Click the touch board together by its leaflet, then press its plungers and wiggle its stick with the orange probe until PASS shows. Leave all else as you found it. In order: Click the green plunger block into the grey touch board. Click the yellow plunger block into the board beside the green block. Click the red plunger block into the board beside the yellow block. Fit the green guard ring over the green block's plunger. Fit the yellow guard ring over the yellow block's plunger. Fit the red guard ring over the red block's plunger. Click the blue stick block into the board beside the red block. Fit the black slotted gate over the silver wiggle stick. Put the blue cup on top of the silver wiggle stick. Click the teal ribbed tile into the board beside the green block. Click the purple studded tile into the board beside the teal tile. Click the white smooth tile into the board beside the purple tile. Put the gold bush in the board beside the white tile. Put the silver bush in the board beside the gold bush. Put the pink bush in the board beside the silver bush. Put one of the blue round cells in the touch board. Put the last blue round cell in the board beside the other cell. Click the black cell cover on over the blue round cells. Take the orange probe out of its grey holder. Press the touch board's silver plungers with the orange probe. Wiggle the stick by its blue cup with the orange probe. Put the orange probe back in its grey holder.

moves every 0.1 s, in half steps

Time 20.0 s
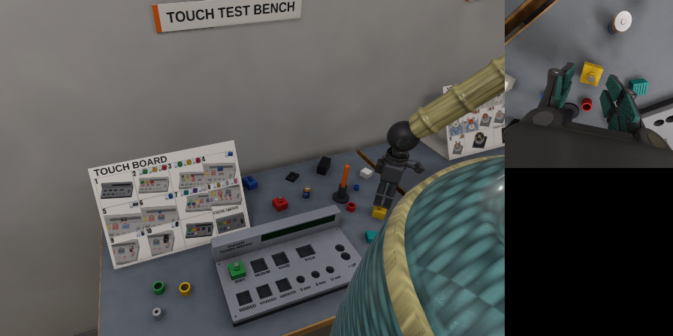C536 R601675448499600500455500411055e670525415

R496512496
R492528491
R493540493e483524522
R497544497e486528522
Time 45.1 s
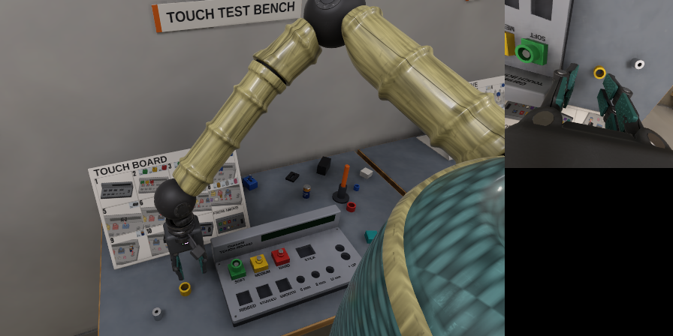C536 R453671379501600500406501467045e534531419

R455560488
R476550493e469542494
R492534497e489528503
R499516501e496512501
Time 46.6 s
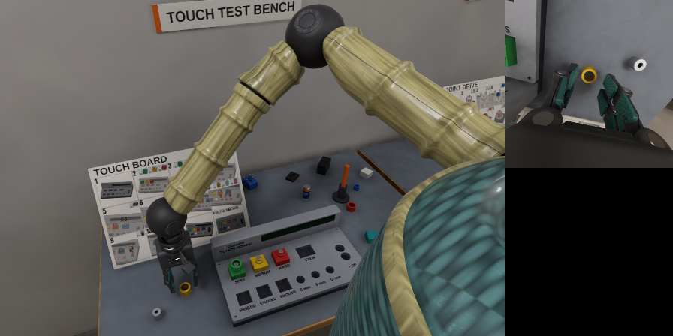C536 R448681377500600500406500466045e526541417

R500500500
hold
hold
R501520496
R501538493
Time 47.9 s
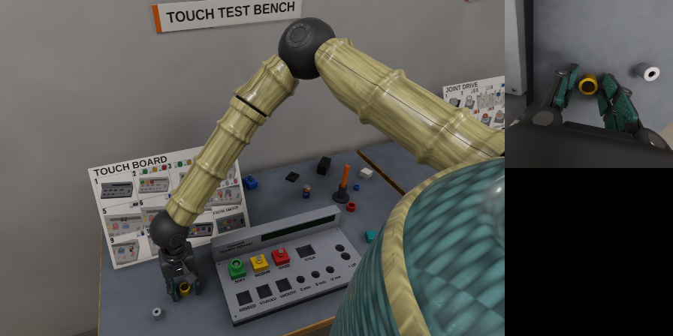C536 R449689376500600500406500467037e523546417

R500500500500500500460
R500500500500500500473
R500496500
R501472501
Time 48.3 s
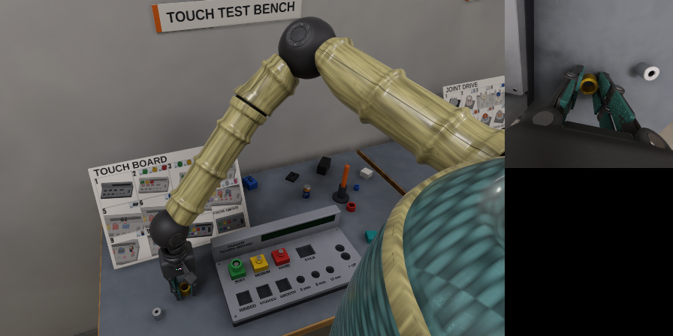C536 R449689376500600500406500467027e523546417

R504442501
R516420504e541444510
R530412507e555440516
R548422515
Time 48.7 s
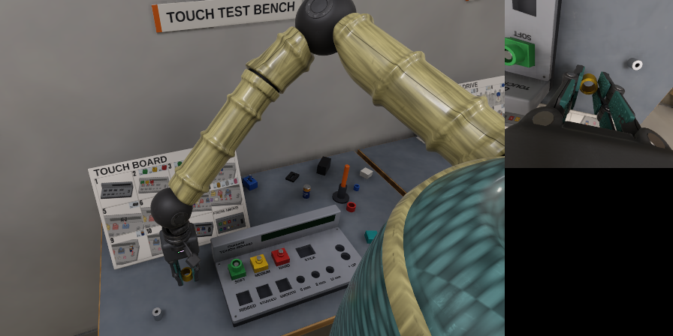C536 R453672378499600501405499467027e531534418

R568436521499498499500
R583454525e580452525
R594470528e583462528
R600486531e580468525
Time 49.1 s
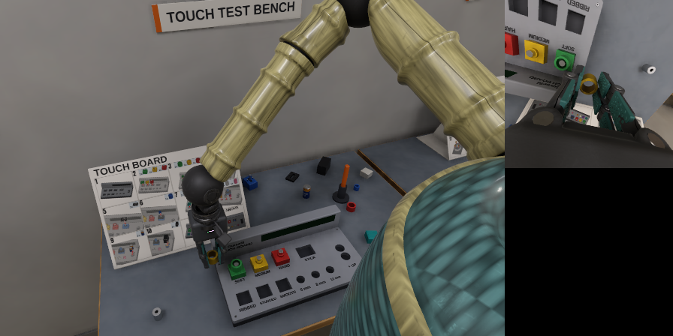C536 R472663383499600500406499467027e547523423

R600498531e578474522
R599508529e573482521
R594514528e566488519
R579522524e549496516
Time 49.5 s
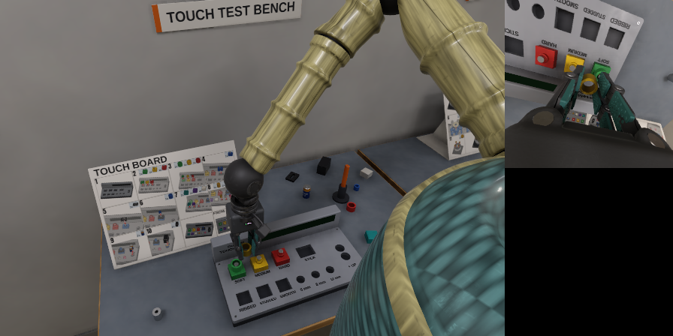C536 R493664390499600500406499467027e563518427

R559528518e531508515
R534532509e508516511
R514530503e493518507
R504522501e489512503
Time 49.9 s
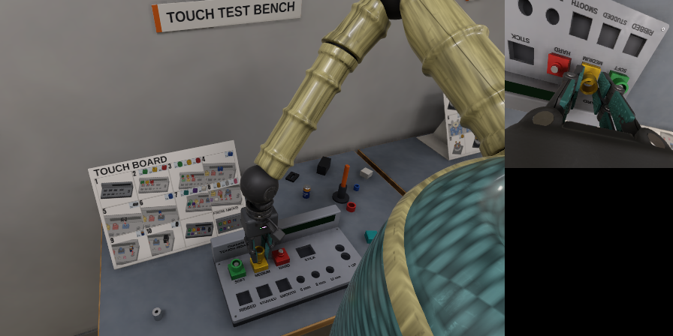C536 R499671391500600499406500467027e567521430

Re494506500
R500502500
hold
hold
R499500499
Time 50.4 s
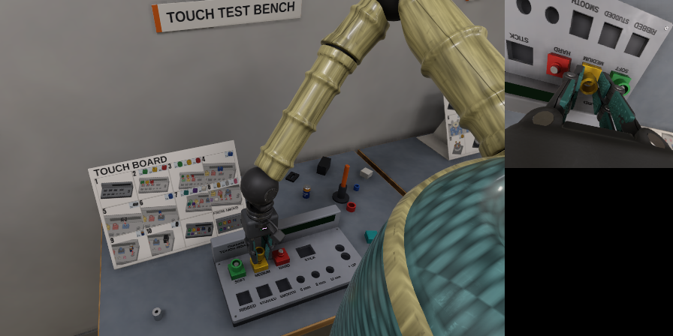C536 R499672391500600500406500467027e566522430

hold
hold
R499500499
R497504497
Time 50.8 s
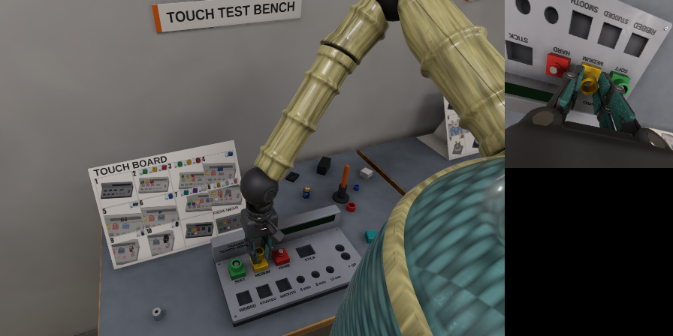C536 R499672391500600500406500467027e566522430

R499510496
R500516497
R500520500
R501520501
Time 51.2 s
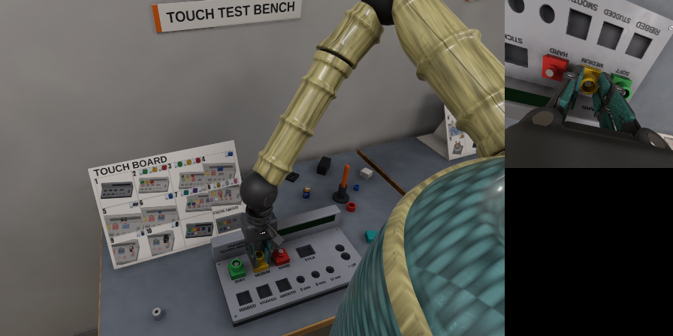C536 R499675391500600500406500467027e564524430

R500516500
R500518500e493518504
R497508500500500500500e499510504
hold
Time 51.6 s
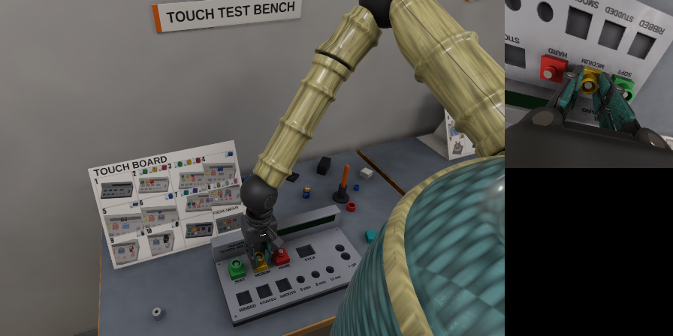C536 R499677391500600500406500467026e563525431

hold
R500504500500500500518
hold
hold
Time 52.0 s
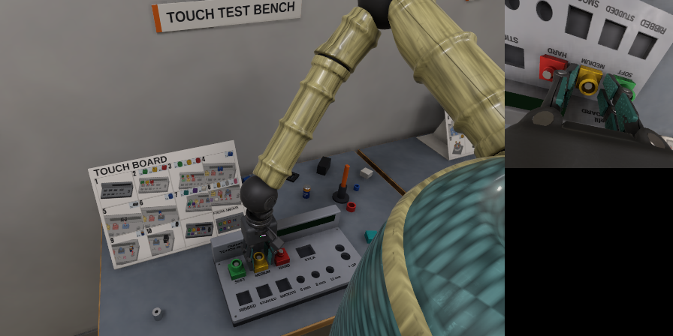C536 R499677391500600500406500467045e563526431

hold
R501482499
R503452500
R515432513e554452492
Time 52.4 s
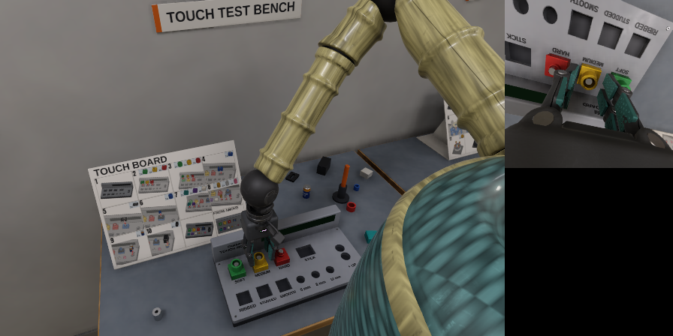C536 R499671391500600500406500467045e565522430

R538428530e585452498
R559438546500500500500e605458501
R574454559501500499500e612468503
R581468563503500500500e615478503
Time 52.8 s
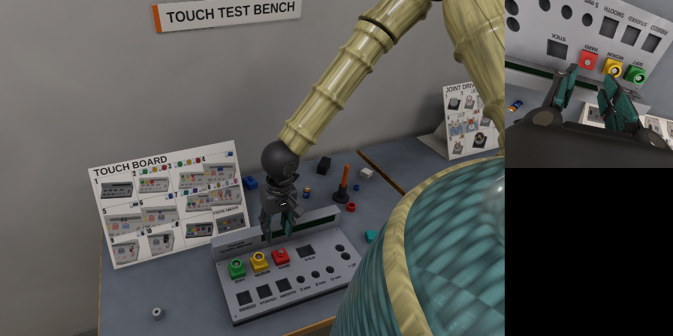C536 R513659402499600501406499467045e586513430

R581476563e613486501
R584484566e610492498
R585490567501500499500e609498494
R584494566504500499500e603504491
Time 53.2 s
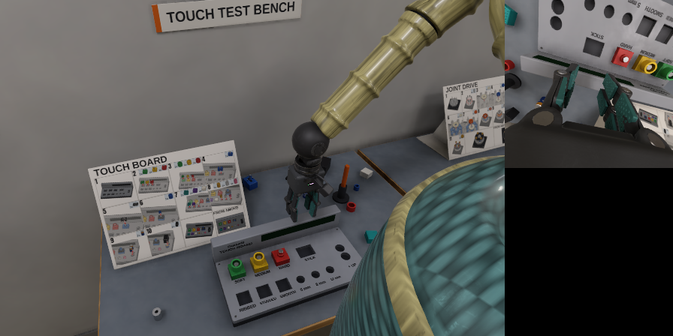C536 R531656416498600502406499467045e611511429

R584498566e601506488
R584502566e596510487
R585506567e595514486
R584510566504502499500e588518484
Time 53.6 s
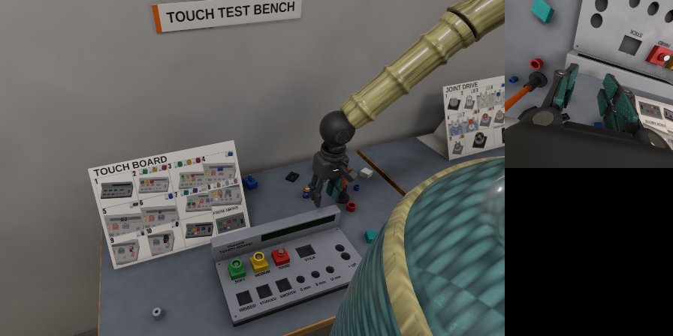C536 R549656430498600503406499467045e634514427

R584514566e585522484
R583520565504500499500e578524485
R581528563e568528487
R579538560e558534491
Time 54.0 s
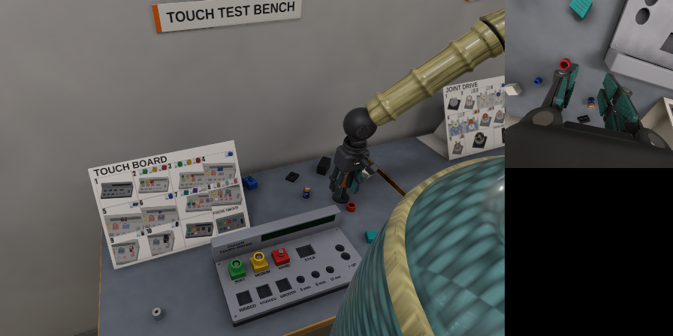C536 R567661444498600505406499467045e652520423

R573550557503500500500e547538496
R560560550e527538505
R542566534e508540514
R525562520e496534518
